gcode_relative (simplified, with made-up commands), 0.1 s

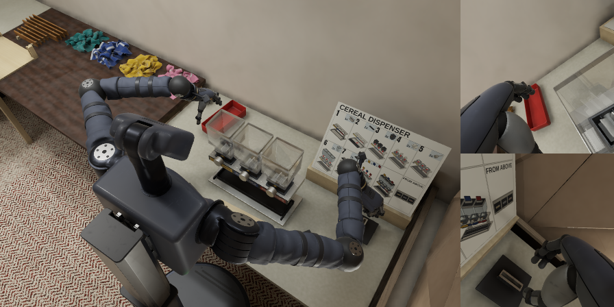R 554 -467 148, 0 0 -100, 4 -100 0, 40, tips 15 20 124, 24 74 125, 6 74 125, -10 40 66, -22 39 60. L 520 207 325, -2 -6 -100, -100 5 2, 96, tips 15 18 120, 21 -113 120, 4 -112 122, -13 -114 118, -28 -110 98. Base. Camera -247 -472 1337, 49 38 -78, 56 -83 -5

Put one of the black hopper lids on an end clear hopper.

T1 G91 G1 X-1.2 Y-2.9 Z-19.9 A0.0 B0.1 C-1.6 S40.0
